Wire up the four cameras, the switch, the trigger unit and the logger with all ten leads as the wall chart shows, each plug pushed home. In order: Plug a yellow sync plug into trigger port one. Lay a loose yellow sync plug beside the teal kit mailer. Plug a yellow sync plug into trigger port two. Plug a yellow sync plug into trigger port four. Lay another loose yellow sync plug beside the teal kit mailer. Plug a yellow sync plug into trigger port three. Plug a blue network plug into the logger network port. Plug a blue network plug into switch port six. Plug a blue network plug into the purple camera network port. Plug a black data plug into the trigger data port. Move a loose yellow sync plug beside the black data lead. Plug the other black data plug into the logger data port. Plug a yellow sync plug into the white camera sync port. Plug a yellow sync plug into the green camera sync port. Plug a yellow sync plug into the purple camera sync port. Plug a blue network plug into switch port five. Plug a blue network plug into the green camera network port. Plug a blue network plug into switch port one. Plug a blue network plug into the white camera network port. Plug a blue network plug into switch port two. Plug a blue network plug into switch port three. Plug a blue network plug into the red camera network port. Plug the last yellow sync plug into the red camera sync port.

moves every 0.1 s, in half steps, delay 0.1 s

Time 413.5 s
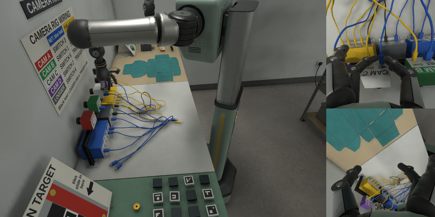C538 R476623593500600500585499448085t500444645i523602629m500547646r477602629e539528623 L415648489501600502485502401015t500518644i523420644m500484646r477411640e430549421

R507516479500526500500t500508500m500488500 L504460501498532500500t500514501i500487491m500487500r500491493e503462512
R504512483500520502500t500509500m500488500 L488464503498538500500t500514501i500488492m500488500r500492494
R502508488500514500500t500509500m500488500 L480468500500538500500t500514500i500490493m500488500r500493494
R503502494t500509500m500488500 L480472500500536500500t500514500i500494495m500488500r500495496
R504498498500502500500t500509500m500489500 L484478500500538500500t500513500m500488500r500496497
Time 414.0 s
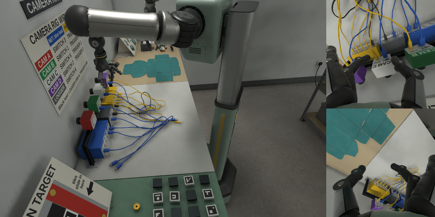C538 R477628588500600500572500430057t500455645i523602629m500530647r477602629e537531622 L416637490501600501458501409052t500536645i523400632m500466647r477401633e432539422

R504498500t500510500m500495500 L488482501500538500500t500513500i500499499m500488500
Rt500511500m500496500 L486484502498538500500t500513500i500498498m500488500
Rt500512500 L484486500498536500500t500513500m500488500
Rt500512500 L482486500500536502500t500512500i500496496m500489500e502484514
Rt500503499i500500501m500495499 L484486500500536502500t500513500i500497498m500489500
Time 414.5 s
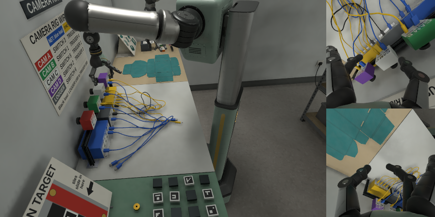C538 R477628587500600500571500430033t500469645i523602629m500520647r477602629e537531622 L411633490502600500428501430089t500555645i523401633m500447647r477398629e432536424

Rt500510497i500497503m500482494r500496503 L484484502500536500500t500511500m500489500
Rt500503500i500499500m500501500r500500499 L482484502500536500500t500510500i500496497m500489499
Rt500504501m500505502r500501499 L482484500500538502500t500511499m500489499
Ri500504496m500509503 L484486500500538502500i500499499
Ri500504496 L484486502500536500500t500505500m500496500
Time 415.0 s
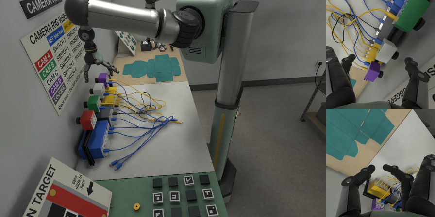C538 R477628587500600500571500430019t500478644i523599633m500515646r477601630e537531622 L405629491501600500409501459123t500571645i523398629m500430646r477398629e433532426

L482484502500536500500
L482484500498538502500i500498498
L484486500500538502500
L482484502500538500500t500499500e502486520
Ri500504496 L482484500500536500500e505480522
